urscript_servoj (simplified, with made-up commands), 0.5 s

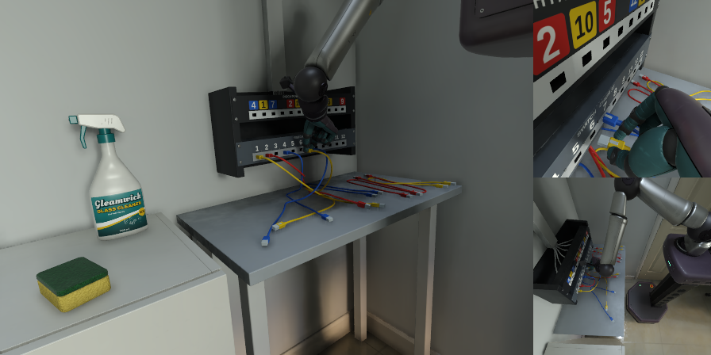R joints 13 74 38 99 62 -74 10, 594 13 938, 52 1 -86, 11 -99 6, 2, tips 16 34 124, 16 58 126, 7 45 63, -10 43 56, -22 41 51. Torso joints 870. Base. Camera -43 588 1031, 82 -53 -20, -56 -83 -8
servoj([0.2337, 1.2948, 0.6550, 1.7213, 1.0803, -1.2862, 0.1691])
rq_move(250)
set_thumb([0.016, 0.034, 0.124])
set_index([0.016, 0.058, 0.126])
set_middle([0.007, 0.045, 0.063])
set_ring([-0.010, 0.043, 0.056])
set_little([-0.022, 0.041, 0.051])
set_torso([0.870])
set_base([0.000, 0.000, 0.0000])

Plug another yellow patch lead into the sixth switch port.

servoj([0.2308, 1.3059, 0.6724, 1.6747, 1.1363, -1.2961, 0.1613])
rq_move(255)
set_thumb([0.017, 0.046, 0.121])
set_index([0.018, 0.045, 0.122])
set_middle([0.007, 0.044, 0.063])
set_ring([-0.011, 0.043, 0.055])
set_little([-0.021, 0.041, 0.052])
